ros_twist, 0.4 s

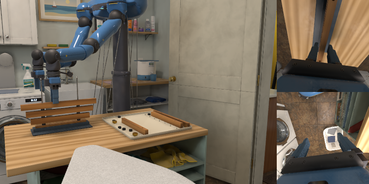R 562 -19 1002, 0 0 -100, 7 100 0, 94. L 660 439 997, 0 1 -100, 23 97 1, 32. Base. Camera 1192 1666 1245, -66 -73 -16, -74 67 0

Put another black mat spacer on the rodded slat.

right_twist: {linear: {x: 0.000, y: 0.000, z: 0.000}, angular: {x: 0.00, y: 0.00, z: 0.00}}
right_gripper: {position: 0.094}
left_twist: {linear: {x: -0.040, y: 0.095, z: 0.038}, angular: {x: -0.02, y: -0.08, z: 0.03}}
left_gripper: {position: 0.028}
cmd_vel: {linear: {x: 0.000, y: 0.000}, angular: {z: 0.000}}
